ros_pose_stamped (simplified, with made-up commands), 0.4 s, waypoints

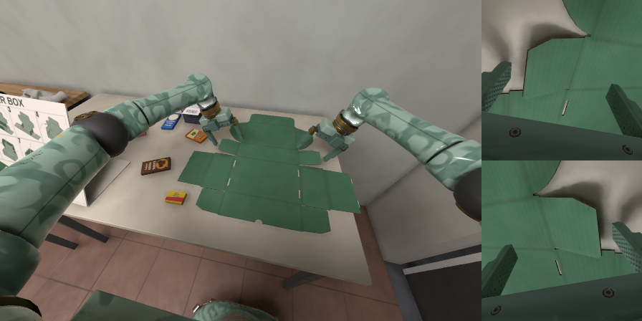R 665 -158 48, -1 38 -92, 1 -92 -38, 110. L 664 167 47, 0 -38 -93, 0 -92 38, 110. Base. Head 12 48. Camera 199 16 466, 65 14 -74, 21 -98 0
right_pose: {position: {x: 0.6650, y: -0.1581, z: 0.0479}, orientation: {x: -0.981, y: -0.004, z: 0.003, w: 0.194}}
right_gripper: {position: 0.1100}
left_pose: {position: {x: 0.6640, y: 0.1675, z: 0.0475}, orientation: {x: 0.981, y: 0.002, z: -0.001, w: 0.194}}
left_gripper: {position: 0.1100}
base: {forward: 0.0000, left: 0.0000, turn_left: 0.000}
head: {pan: 0.209, tilt: 0.838}

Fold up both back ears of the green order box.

right_pose: {position: {x: 0.6651, y: -0.1377, z: 0.0644}, orientation: {x: -0.967, y: -0.005, z: 0.004, w: 0.255}}
left_pose: {position: {x: 0.6637, y: 0.1469, z: 0.0643}, orientation: {x: 0.967, y: 0.004, z: 0.002, w: 0.254}}
base: {forward: 0.0001, left: -0.0001, turn_left: 0.000}
